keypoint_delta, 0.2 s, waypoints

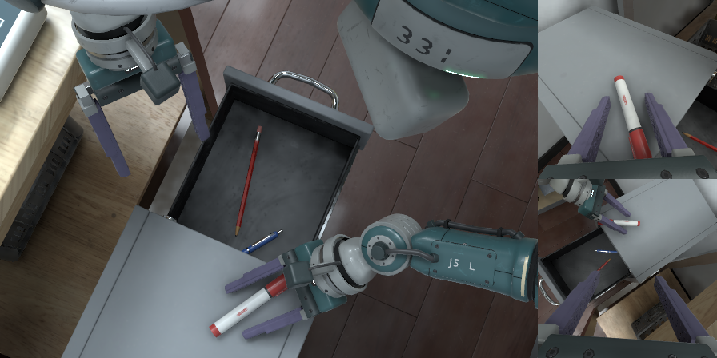R -119 655 170, 10 90 -43, -88 -12 -46, 80. L -40 847 3, -74 60 -30, -38 1 93, 50. Camera 965, -1 98 20, 100 1 0

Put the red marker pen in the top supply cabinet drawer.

R500500500 L501500499517499454479500546
